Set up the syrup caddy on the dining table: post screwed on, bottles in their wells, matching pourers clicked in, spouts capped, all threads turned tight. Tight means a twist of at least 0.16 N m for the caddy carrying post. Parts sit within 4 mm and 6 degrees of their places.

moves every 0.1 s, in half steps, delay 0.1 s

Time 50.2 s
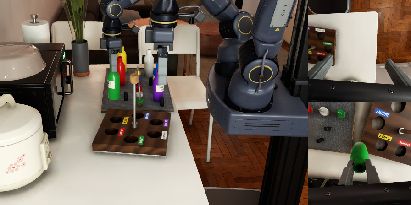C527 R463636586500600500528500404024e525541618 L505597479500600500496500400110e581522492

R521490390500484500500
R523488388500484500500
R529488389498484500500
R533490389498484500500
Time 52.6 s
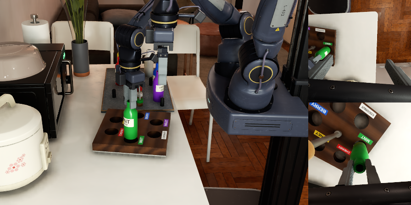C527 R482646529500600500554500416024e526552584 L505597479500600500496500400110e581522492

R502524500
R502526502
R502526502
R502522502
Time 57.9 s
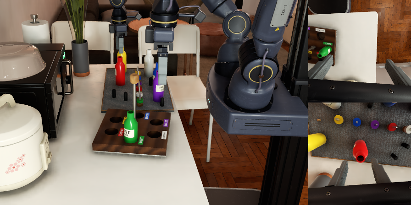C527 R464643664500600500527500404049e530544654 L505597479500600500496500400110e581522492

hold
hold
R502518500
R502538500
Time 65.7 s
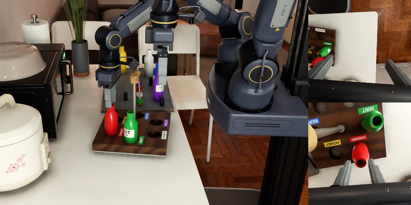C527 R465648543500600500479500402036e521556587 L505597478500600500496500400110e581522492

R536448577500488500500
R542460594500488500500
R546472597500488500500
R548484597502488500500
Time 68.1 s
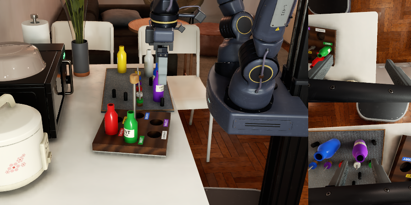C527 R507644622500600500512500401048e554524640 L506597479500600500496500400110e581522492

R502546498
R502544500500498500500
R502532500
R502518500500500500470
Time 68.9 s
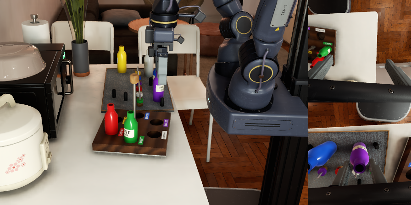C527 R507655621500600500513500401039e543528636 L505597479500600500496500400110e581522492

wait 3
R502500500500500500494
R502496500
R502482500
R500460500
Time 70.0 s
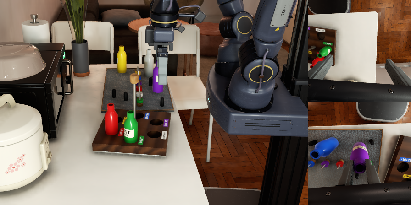C527 R507641618500600500515500401023e554524639 L506597479500600500496500400110e581522492

R488458412500492500500
R493472400500492500500
R498484397500490500500
R502490395500490500500
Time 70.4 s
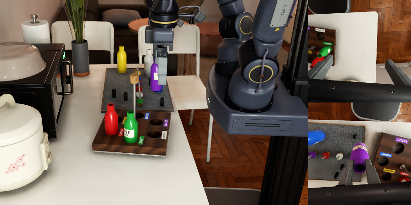C527 R504633599500600501521501402023e554523633 L505597479500600500496500400110e581522492

R504494396498492500500
R504498398498492502500
R501510399498492502500
R503522402500492500500
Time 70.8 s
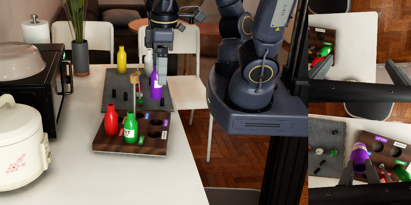C527 R504632577500600500528500404023e549524622 L505597479500600500496500400110e581522492

R503538416500492500500
R503546436
R503544462
R502534486
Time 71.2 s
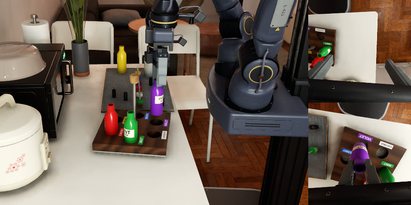C527 R505640562500600501532501405023e541529608 L505597478500600500496500400110e581522492

R502518500
R502504502500498500500
hold
hold
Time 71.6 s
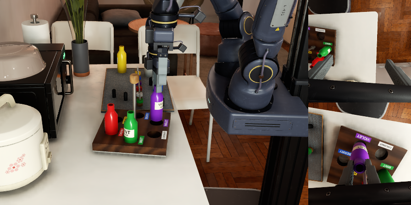C527 R505645560500600500532500405023e539532605 L505597479500600500496500400110e581522492

R502506502
R502514500498500498500
R502522500
R502524502
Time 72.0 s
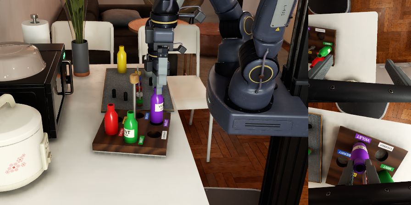C527 R505647559501600500533499405023e538532604 L505597478500600500496500400110e581522492

R501528504
R502526502
R502522502
R502518500
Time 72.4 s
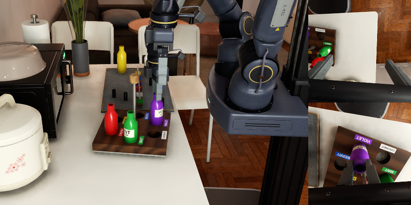C527 R505653559501600500532499405023e535535602 L505597479500600500496500400110e581522492

R502510502
R502506502500500500513
hold
R502498500
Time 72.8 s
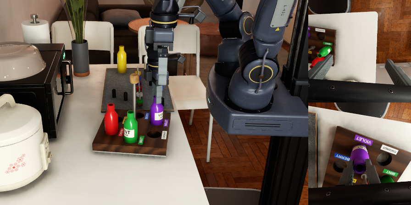C527 R505655559501600500532499405023e534536600 L506597479500600500496500400110e581522492

hold
hold
hold
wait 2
R502478502
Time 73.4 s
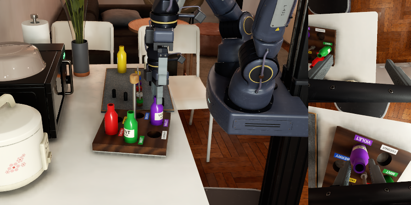C527 R505655559501600500532499405036e534537600 L505597479500600500496500400110e581522492

R501458506
R501442520
R501438540500502500512
R497438570500506500500
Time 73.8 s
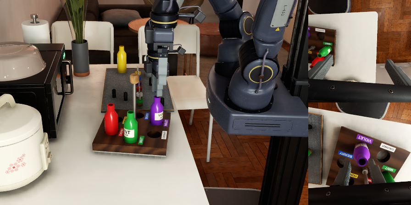C527 R504646562501600500532499405036e537533604 L505597478500600500496500400110e581522492

R495448594500508500500
R496460608500510500500
R495472610500510500500
R495480612502510500500
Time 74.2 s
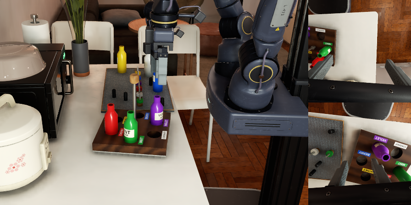C527 R503636581501600499526499404048e545526620 L505597479500600500496500400110e581522492

R495488616502508500500
R495492616502508500500
R495496614500510500500
R497498613500510500500
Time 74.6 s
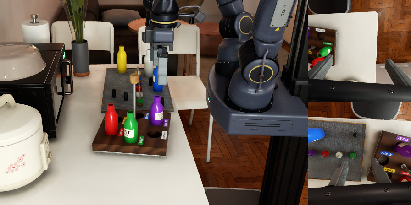C527 R502634605501600500520500402048e552524633 L505597479500600500496500400110e581522492

R497498613502508500500
R495498614502508500500
R495496614500510502500
R495494612500510502500
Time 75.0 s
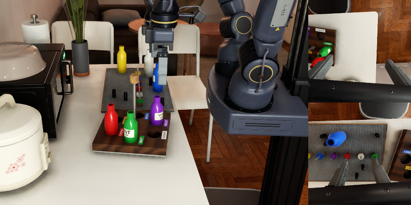C527 R501634629501600500514499401048e557524642 L505597479500600500496500400110e581522492

R495492612502510500500
R493490612502510500500
R493492614502510500500
R495494614500508500500
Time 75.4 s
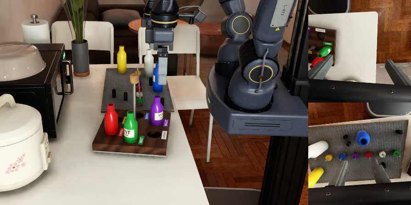C527 R499632653500600500507500400048e560525648 L505597479500600500496500400110e581522492

R495500614500508500500
R495508614502510502500
R493518610502510502500
R495532596
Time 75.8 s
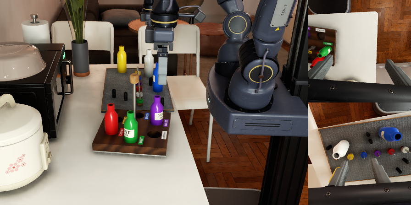C527 R498633677500600500500500400048e558527653 L505597479500600500496500400110e581522492

R497542582500502500500
R499542552
R501534526
R501518508502500500500
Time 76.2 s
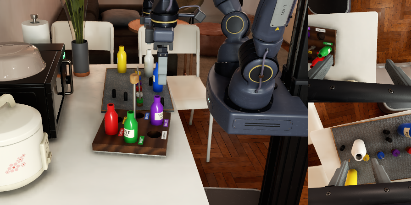C527 R497642691500600499498499400048e550534659 L505597479500600500496500400110e581522492

hold
hold
hold
hold
R502500498
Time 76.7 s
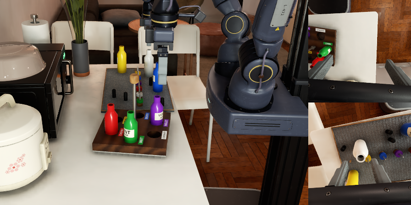C527 R497643692500600500498500400048e549535660 L506597479500600500496500400110e581522492

R503500496
hold
hold
hold
R500518498
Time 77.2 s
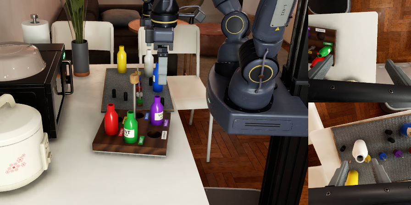C527 R497643692500600500498500400048e549535660 L505597479500600500496500400110e581522492

R501536496
R501546496
R502540498
R502530500
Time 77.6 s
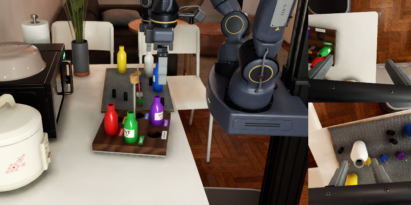C527 R497651691500600500498500400048e545537661 L505597479500600500496500400110e581522492

R502518500500500500469
R502510500
hold
R500500500
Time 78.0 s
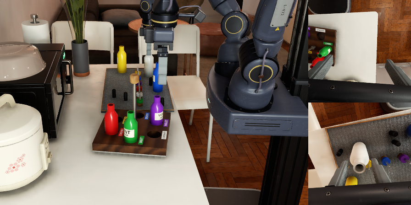C527 R497655691500600500498500400048e543540662 L505597479500600500496500400110e581522492

hold
hold
R502498498
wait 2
R502478498
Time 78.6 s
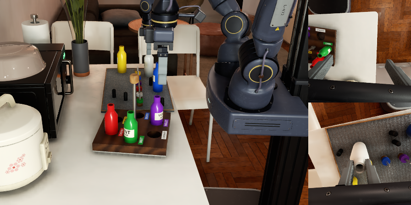C527 R497655691500600500498500400023e543540662 L505597479500600500496500400110e581522492

R501452496
R498424482
R497410459
R497414435500496500500
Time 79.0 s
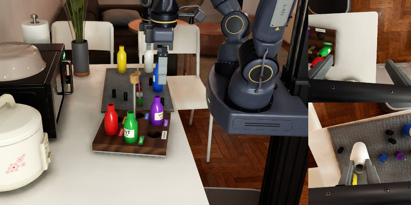C527 R497646690500600500498500400023e547536660 L505596479500600500496500400110e581522492

R493426416500494500500
R491438404500494500500
R491450398500494500500
R494458392
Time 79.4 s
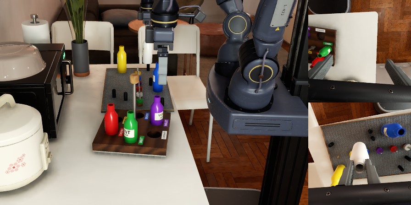C527 R495631674500600500501500400023e556528653 L506597479500600500496500400110e581522492

R494464392500494502500
R495470386498494502500
R497476389498494500500
R499482385498494500500
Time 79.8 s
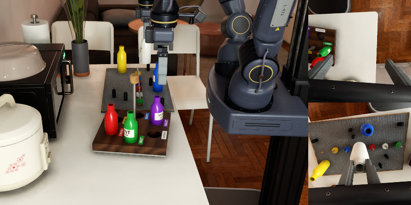C527 R493623651499600500505500400023e561524648 L506597479500600500496500400110e581522492

R501486385500494500500
R503488385500494500500
R505488384500494500500
R509488388500494500500
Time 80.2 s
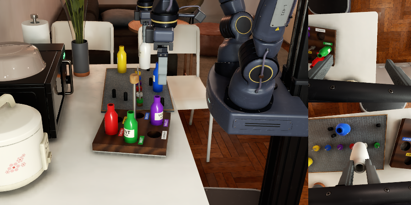C527 R493621629500600500509500400023e559523643 L505597479500600500496500400110e581522492

R511488386498494500500
R513486389498496500500
R513484387500496500500
R515484389500494500500
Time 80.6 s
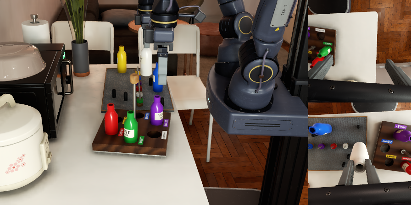C527 R494618606500600500513500401023e556523635 L505597479500600500496500400110e581522492

R517484389498494500500
R517486389498494502500
R517488387500494502500
R517490385500494500500
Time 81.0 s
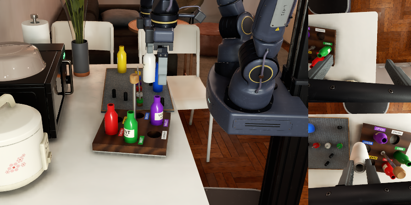C527 R497615579500600500517500402023e551523625 L505597479500600500496500400110e581522492

R517496385498494500500
R517508389498494500500
R514524397500494500500
R512552413500494500500
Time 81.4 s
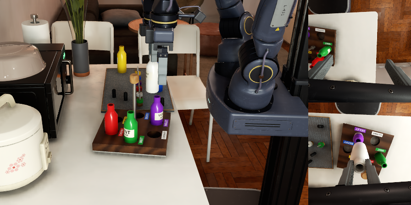C527 R501615554500600500522500402023e546526611 L505597478500600500496500400110e581522492

R510578429
R506596454498496502500
R503598478
R503586494
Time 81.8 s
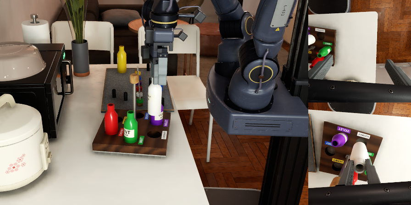C527 R502628539500600500525500403023e540534596 L505597478500600500496500400110e581522492

R502562500
R502532502
R502508502
hold
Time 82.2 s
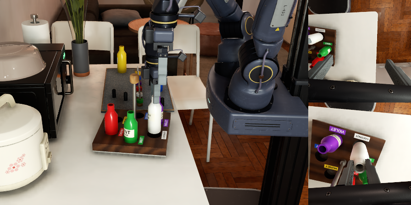C527 R502645537500600500526500403023e536539591 L505597479500600500496500400110e581522492

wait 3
R501496504
hold
R501498504
hold
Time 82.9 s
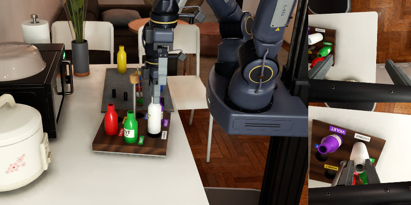C527 R502644538500600500526500403023e536539591 L505597479500600500496500400110e581522492

hold
R500506500500500498500
R500514500
R500520500500500498500
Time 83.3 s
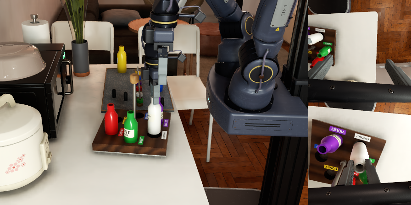C527 R502646538501600500526500403023e535539591 L506597479500600500496500400110e581522492

R502524502
R502526502
R504526503
R502524500
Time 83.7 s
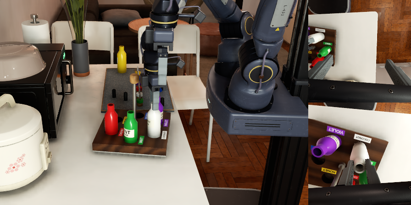C527 R502651538501600500526500403023e533542589 L505597479500600500496500400110e581522492

R502516500
R502510502
R502506502500500500513
hold
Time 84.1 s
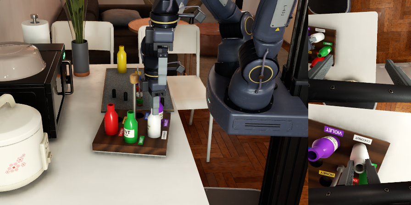C527 R502655537501600500526500403023e532544587 L505597478500600500496500400110e581522492

hold
R502498502
hold
hold
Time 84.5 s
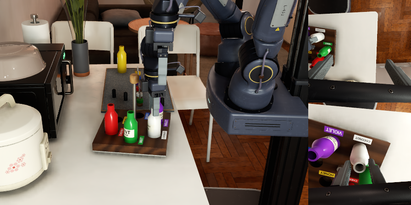C527 R502655537501600500526500403036e532544587 L505597478500600500496500400110e581522492

hold
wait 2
R502480502
R501458504
R503440521
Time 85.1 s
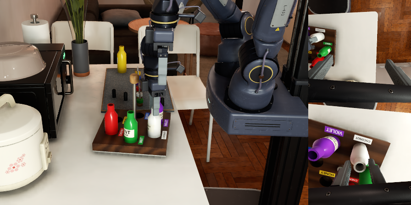C527 R502655538501600500526500403036e532543588 L505597478500600500496500400110e581522492

R504430543500502500512
R505438571500504500500
R504448593500504500500
R506464608500504500500
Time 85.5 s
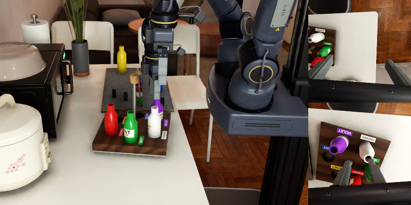C527 R502641545501600500524500403043e537535597 L506597479500600500496500400110e581522492

R505474612500504500500
R507486614502504500500
R507490614502504500500
R507494614500504500500
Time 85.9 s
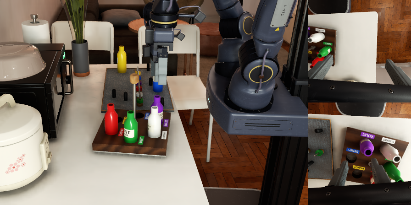C527 R503635569501600500522500402048e543527615 L505597479500600500496500400110e581522492

R507496614500504500500
R509496616502504500500
R509494614502504500500
R507492612500504500500
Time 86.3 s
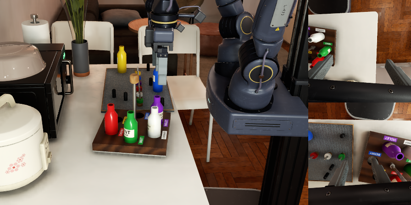C527 R505634592501600500519500402048e550524629 L505597479500600500496500400110e581522492

R507490616500504500500
R509492612500504500500
R509494612502504500500
R507502612502504502500
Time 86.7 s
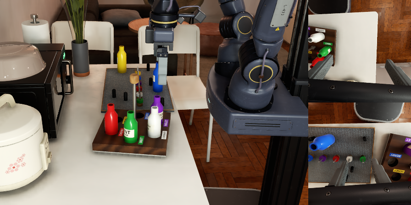C527 R506633613500600500516499401048e559523641 L505597479500600500496500400110e581522492

R505512610500504502500
R507528602500504500500
R506542588
R505544555
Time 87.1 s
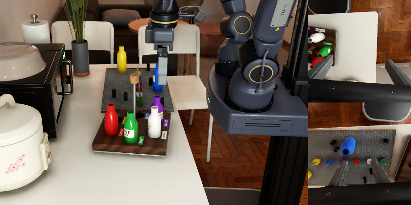C527 R507635637500600499513499401048e564523647 L505597479500600500496500400110e581522492

R502536527
R503520508
R502506502
hold
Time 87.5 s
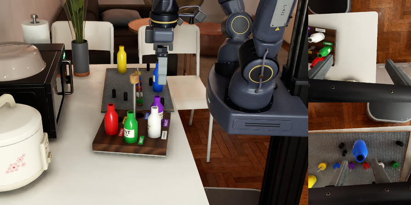C527 R508643647500600499513499401048e559525649 L505597479500600500496500400110e581522492

hold
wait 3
R502500498
hold
hold
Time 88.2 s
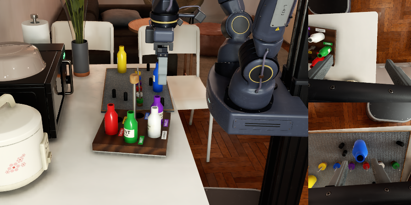C527 R508643647500600500513500401048e559525649 L505597479500600500496500400110e581522492

hold
R502518498
R502536498
R502544500
R502542500
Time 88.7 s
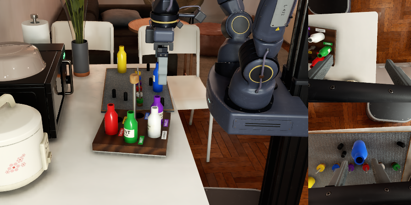C527 R508647646500600500513500401048e555526649 L506597479500600500496500400110e581522492

R502532500
R502520500500500500469
R502508500
R502504500
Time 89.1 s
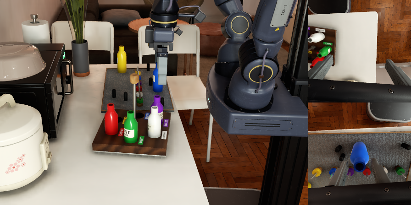C527 R508654646500600500513500401048e549529649 L505597479500600500496500400110e581522492

hold
hold
hold
hold
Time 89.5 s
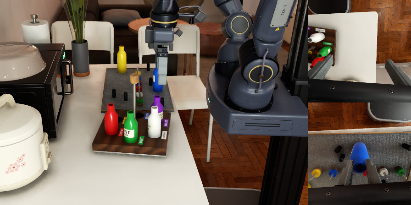C527 R508655647500600500513500401023e548529649 L505597479500600500496500400110e581522492

hold
R502498498500500502494
hold
hold
hold
